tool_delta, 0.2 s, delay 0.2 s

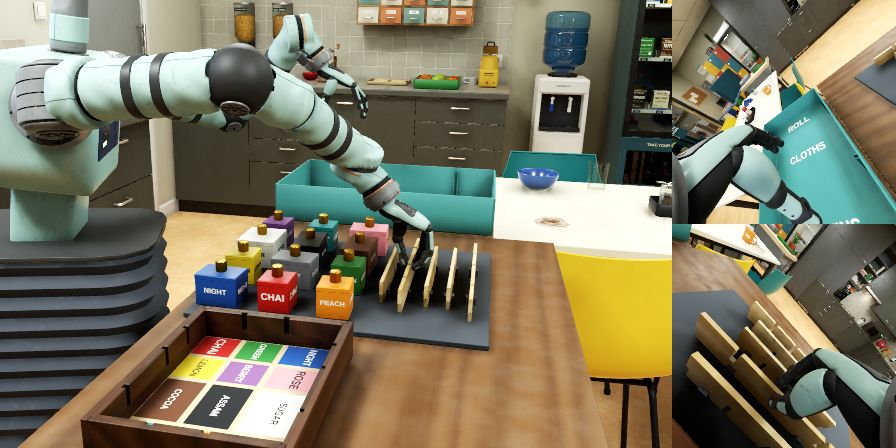R 134 391 1095, 0 100 0, 98 0 -21, 1, tips 13 32 104, 20 46 106, 5 46 105. L 16 198 1544, 0 100 0, -99 0 -12, 81, tips 13 10 103, 18 -89 104, 3 -90 105. Base. Camera 438, 0 28 96, 100 -1 0

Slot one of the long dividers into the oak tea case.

R473488432500500524499t501514494i499492498m500494497 L500500500 B500500500
